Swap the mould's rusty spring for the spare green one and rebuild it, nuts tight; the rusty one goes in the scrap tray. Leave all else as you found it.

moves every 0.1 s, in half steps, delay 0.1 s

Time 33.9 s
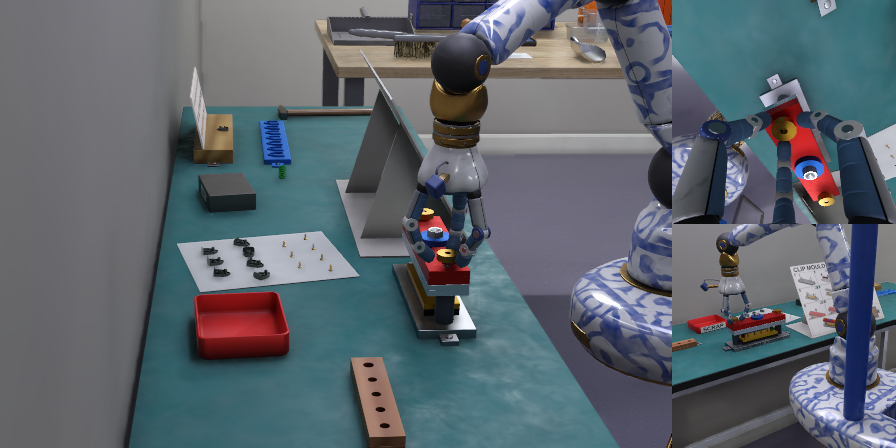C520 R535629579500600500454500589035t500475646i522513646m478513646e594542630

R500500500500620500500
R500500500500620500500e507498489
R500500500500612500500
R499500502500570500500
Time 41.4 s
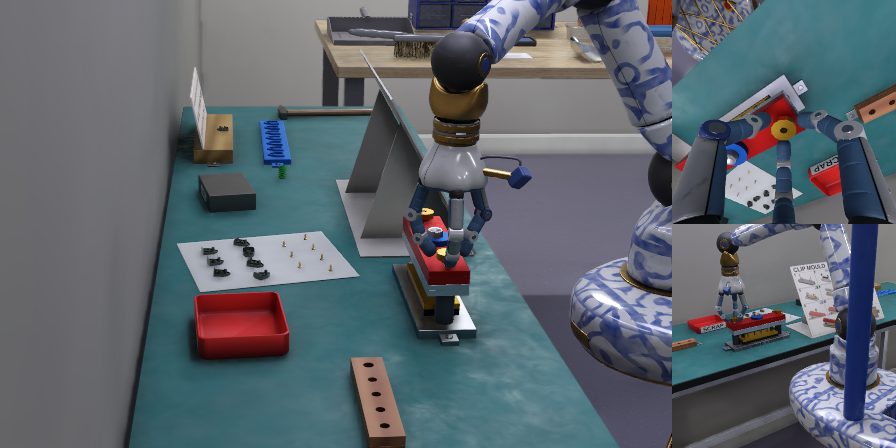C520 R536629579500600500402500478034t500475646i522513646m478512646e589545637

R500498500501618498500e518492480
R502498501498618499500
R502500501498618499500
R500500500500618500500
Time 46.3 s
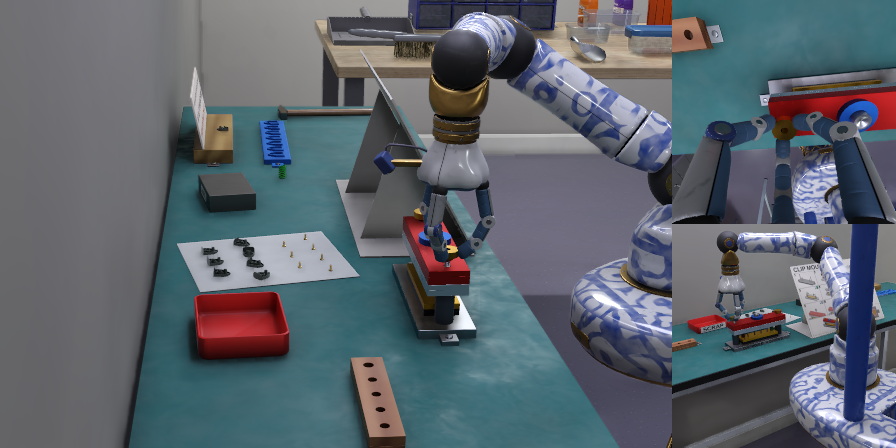C520 R536628579500600500550500587023t500480645i517510645m483508645e561575655

R502484501500518500500e503494497
R506474502500540500500
R520478503500572500500
R532488503501598498500
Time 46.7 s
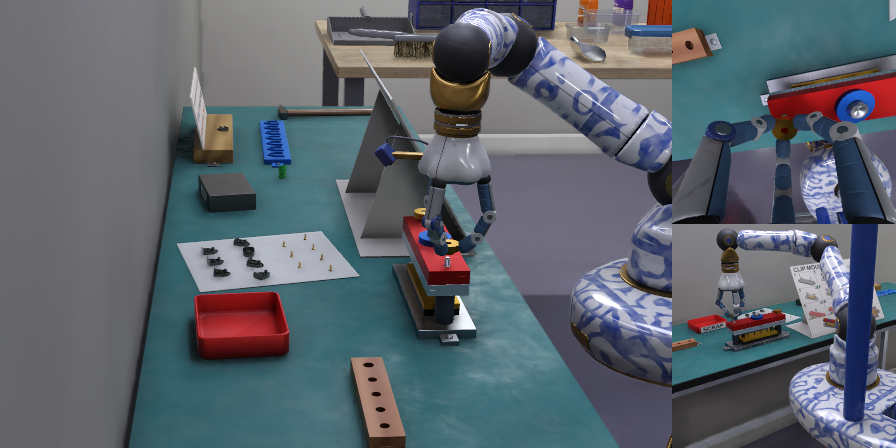C520 R537625579500600500567501574023t500480645i518510645m483508645e564570655

R538496504501610498500e541450503
R539498502500614500500e545448502
R538500504500614500500e550446499
R538500504500614500500
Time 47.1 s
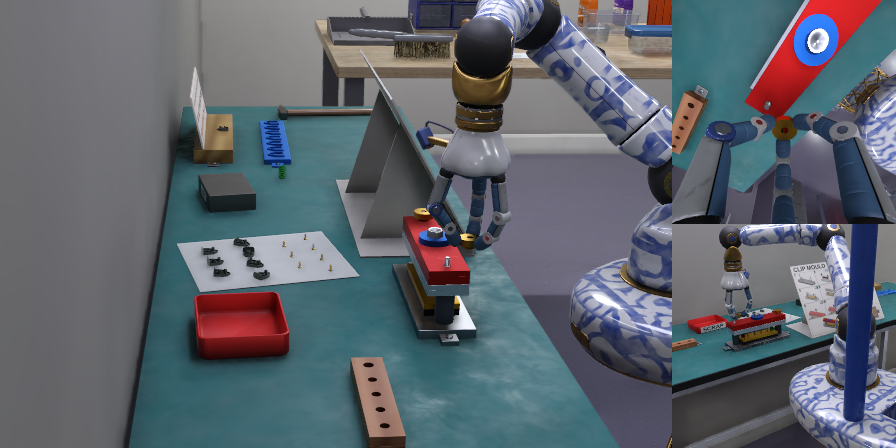C520 R545624579500600500600500501023t500480645i518510645m484508645e574559656

R538502504499614498500
R538506504498614499500
R536512504500614500500
R532518503501612498500i485493493
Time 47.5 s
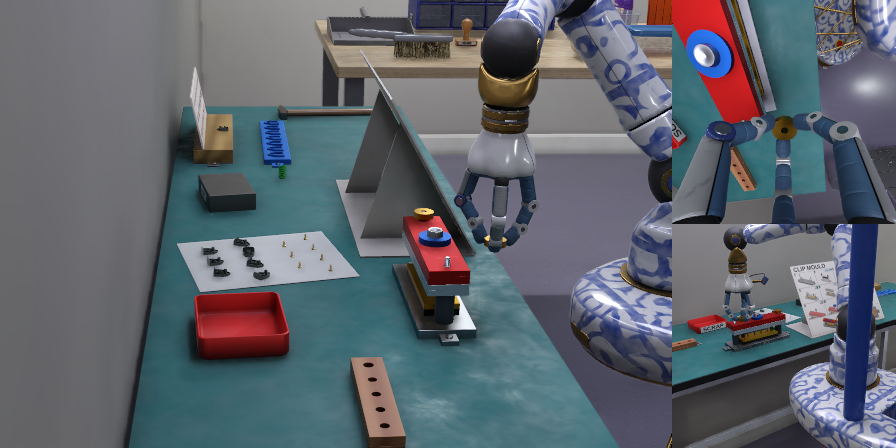C520 R553626580499600500567501426023t500480645i518510645m484508645e589546652

R526524503499614498500e558464468
R520530501498612499500e551470464
R512534501500612500500e542476460
R506536500500612500500e532484459
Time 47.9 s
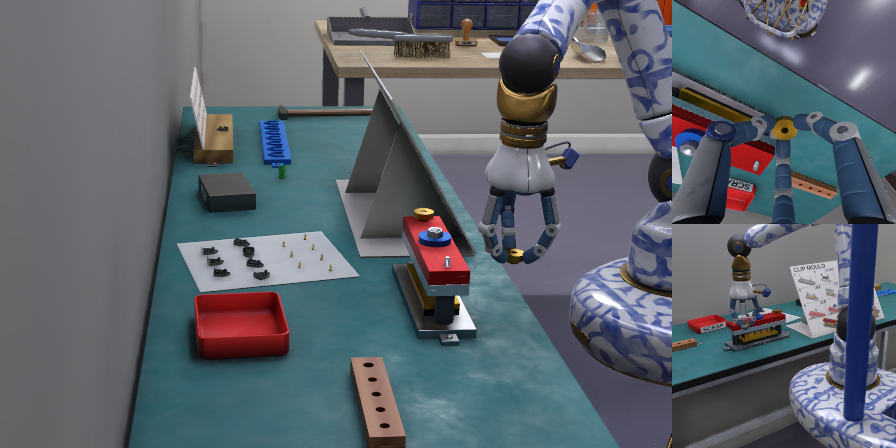C520 R558631581500600500488500401023t500481645i518510646m483508645e600540644

R502538501500614500500e520492464
R500536500498612499500e510496472
R500536500498606499500e502498478
R500538500500592500500e493502481
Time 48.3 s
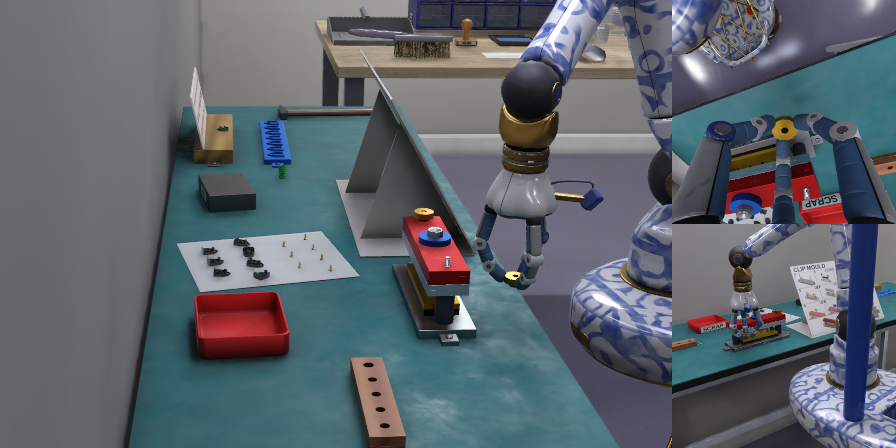C520 R559641581500600500413500451023t500481645i517510646m483508645e602539637

R500550500500556500500e476508487
R500558500e464514494
R499548502e468514497
R500534500499500502500e478510498
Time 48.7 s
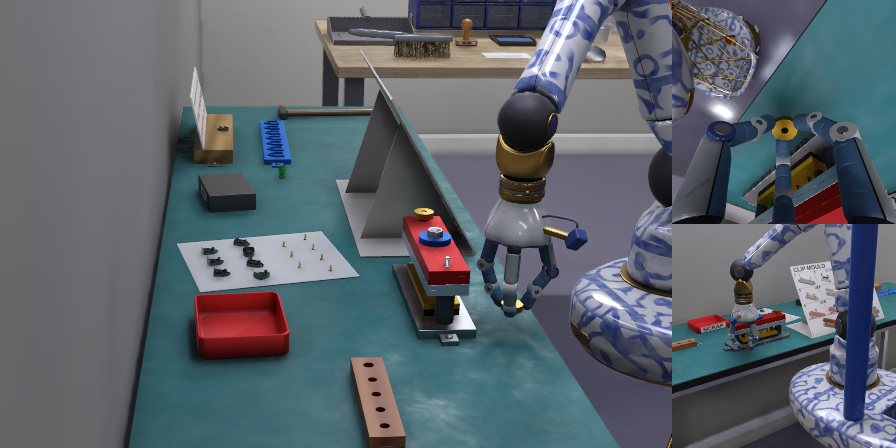C520 R559652581501600500403501475023t500481645i517510646m483508645e596541635

R502518501
hold
hold
hold
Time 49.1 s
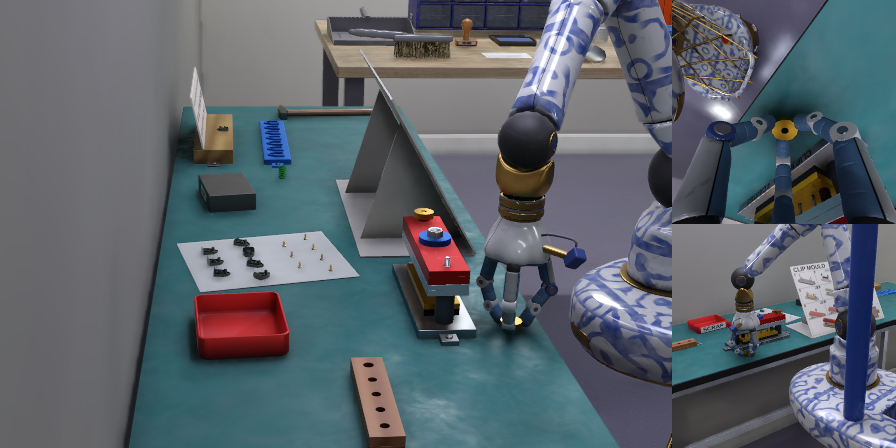C520 R559654581500600500403500475023t500481645i517510646m483508645e594542635

R500500500500502500500t500504498i492496496m507498497
R500500500500504500500t500500499i499500500m501500500
R500500500500504500500t500499500i501500500m499500500
R500496500t500498500i501501500m499501500
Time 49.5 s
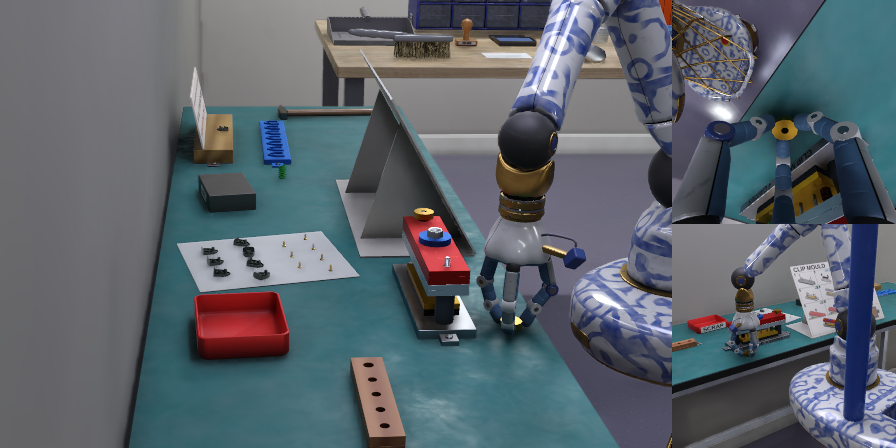C520 R559654581500600500403500477025t500479645i519511646m482509646e595542635

R500482500500498500500t500498500i502501500m498501500
R500462500t500497500i502501500m498502500
R500438500500512500500t500494501i505503500m494504500
R500418500501532498500t500494501m494504500
